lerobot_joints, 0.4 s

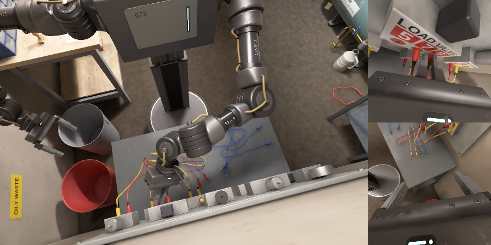R joints 81 106 -106 120 -31 21 26, 335 -462 293, 45 59 -67, 89 -29 35, 110. L joints 68 -2 -69 81 -51 -54 147, 631 -146 339, 66 -41 -63, 1 -83 56, 10. Torso joints 915. Base. Camera 649 -33 1078, -33 4 -94, 22 97 -4
{"right_j1.pos": 81.3, "right_j2.pos": 106.1, "right_j3.pos": -105.5, "right_j4.pos": 120.3, "right_j5.pos": -31.3, "right_j6.pos": 21.1, "right_j7.pos": 25.7, "right_grip.pos": 100, "left_j1.pos": 68.3, "left_j2.pos": -2.0, "left_j3.pos": -68.7, "left_j4.pos": 80.5, "left_j5.pos": -51.0, "left_j6.pos": -53.7, "left_j7.pos": 147.0, "left_grip.pos": 9, "t1.pos": 915.3, "forward.pos": 0.0, "left.pos": 0.0, "turn_left.pos": 0.0}

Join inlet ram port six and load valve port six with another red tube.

{"right_j1.pos": 81.4, "right_j2.pos": 105.8, "right_j3.pos": -105.5, "right_j4.pos": 120.3, "right_j5.pos": -31.4, "right_j6.pos": 20.9, "right_j7.pos": 26.0, "right_grip.pos": 100, "left_j1.pos": 67.9, "left_j2.pos": -1.9, "left_j3.pos": -67.9, "left_j4.pos": 81.5, "left_j5.pos": -52.0, "left_j6.pos": -54.8, "left_j7.pos": 147.5, "left_grip.pos": 0, "t1.pos": 915.3, "forward.pos": 0.5, "left.pos": 0.0, "turn_left.pos": 0.0}
